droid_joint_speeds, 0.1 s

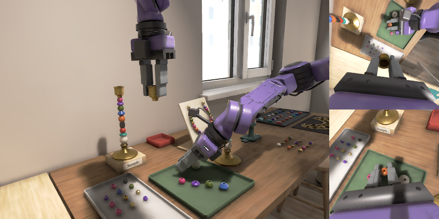R joints 73 -1 80 79 -131 -70 -84, 546 169 39, 65 28 -71, 40 -92 0, 22. L joints 148 22 19 87 -7 -82 137, 551 263 267, 0 0 -100, -99 -12 0, 30. Torso joints 760. Base. Camera 192 621 332, 66 -72 -22, -74 -67 -5

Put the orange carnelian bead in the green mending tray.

[0.00, -0.01, -0.03, -0.03, -0.02, 0.04, 0.01, 0.81, 0.00, 0.00, 0.00, 0.00, 0.00, 0.00, 0.00, 1.00, 0.000, 0.000, 0.000, 0.00]
